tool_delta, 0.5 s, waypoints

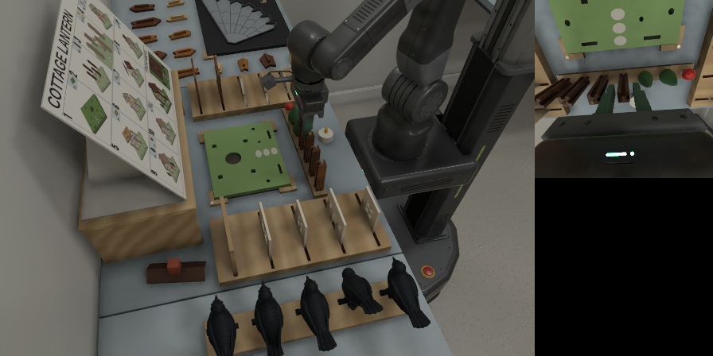R 77 681 714, -1 100 0, -22 0 98, 30. Base. Camera 763, -1 77 63, 100 2 0

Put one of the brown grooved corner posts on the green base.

R501500489500500501470 B500500500
